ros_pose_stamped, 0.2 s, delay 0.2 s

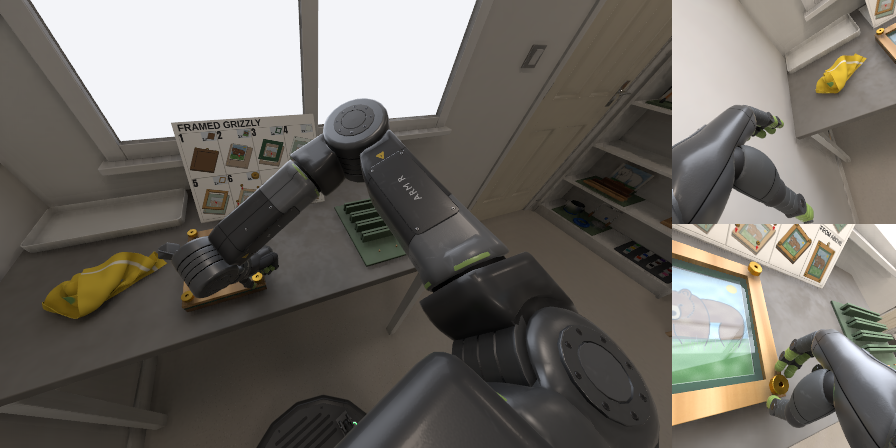R 448 -90 48, 0 0 -100, 62 -78 0, 31, tips 15 24 124, 24 69 125, 6 69 125, -10 40 66, -22 39 60. L 298 408 348, 0 0 -100, -100 0 0, 96, tips 15 12 123, 21 -106 124, 4 -106 125, -13 -107 122, -28 -104 102. Base. Head -36 41. Camera 109 -47 541, 55 -45 -71, -59 -81 6
right_pose: {position: {x: 0.4485, y: -0.0897, z: 0.0481}, orientation: {x: 0.945, y: 0.328, z: 0.000, w: 0.000}}
right_gripper: {position: 0.0306}
right_thumb: {thumb_x: 0.0152, thumb_y: 0.0238, thumb_z: 0.1243}
right_index: {index_x: 0.0238, index_y: 0.0693, index_z: 0.1251}
right_middle: {middle_x: 0.0063, middle_y: 0.0695, middle_z: 0.1251}
right_ring: {ring_x: -0.0101, ring_y: 0.0401, ring_z: 0.0662}
right_little: {little_x: -0.0216, little_y: 0.0387, little_z: 0.0599}
left_pose: {position: {x: 0.2980, y: 0.4076, z: 0.3480}, orientation: {x: 0.707, y: -0.707, z: 0.001, w: 0.001}}
left_gripper: {position: 0.0960}
left_thumb: {thumb_x: 0.0150, thumb_y: 0.0120, thumb_z: 0.1231}
left_index: {index_x: 0.0211, index_y: -0.1056, index_z: 0.1242}
left_middle: {middle_x: 0.0040, middle_y: -0.1062, middle_z: 0.1253}
left_ring: {ring_x: -0.0126, ring_y: -0.1069, ring_z: 0.1215}
left_little: {little_x: -0.0282, little_y: -0.1044, little_z: 0.1022}
base: {forward: 0.0000, left: 0.0000, turn_left: 0.000}
head: {pan: -0.630, tilt: 0.707}

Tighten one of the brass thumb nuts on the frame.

right_pose: {position: {x: 0.4482, y: -0.0897, z: 0.0485}, orientation: {x: 0.724, y: 0.690, z: 0.000, w: 0.001}}
right_gripper: {position: 0.0307}
right_thumb: {thumb_x: 0.0153, thumb_y: 0.0238, thumb_z: 0.1241}
right_middle: {middle_x: 0.0062, middle_y: 0.0695, middle_z: 0.1250}
right_ring: {ring_x: -0.0102, ring_y: 0.0401, ring_z: 0.0657}
right_little: {little_x: -0.0213, little_y: 0.0387, little_z: 0.0599}
left_pose: {position: {x: 0.2980, y: 0.4074, z: 0.3481}, orientation: {x: 0.707, y: -0.707, z: 0.000, w: 0.000}}
base: {forward: 0.0000, left: 0.0001, turn_left: 0.000}
